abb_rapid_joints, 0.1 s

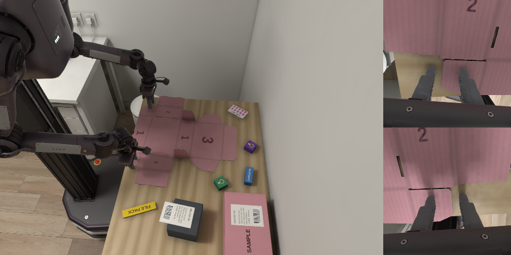R joints -25 8 -7 98 -28 -67 47, 286 -161 26, 2 11 -99, -18 -98 -11, 35. L joints -12 6 0 87 -43 -72 32, 348 189 25, -3 -11 -99, -18 -98 11, 35. Torso joints 920. Base. Camera 505 -767 1014, 3 62 -78, 100 -5 0
T_ROB_R: MoveAbsJ [-25.1,8.5,-7.4,98.2,-27.6,-67.3,46.8], vmax, fine, tool0;
T_ROB_R: g_MoveTo 34.9;
T_ROB_L: MoveAbsJ [-11.6,5.9,0.4,86.7,-42.9,-71.9,31.8], vmax, fine, tool0;
T_ROB_L: g_MoveTo 34.8;
Set_torso [919.6];
Set_base [0.0,0.0,0.0];

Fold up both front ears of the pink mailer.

T_ROB_R: MoveAbsJ [-25.2,9.0,-7.7,98.0,-27.7,-66.8,47.3], vmax, fine, tool0;
T_ROB_L: MoveAbsJ [-11.7,6.1,0.1,86.7,-42.6,-71.5,31.7], vmax, fine, tool0;
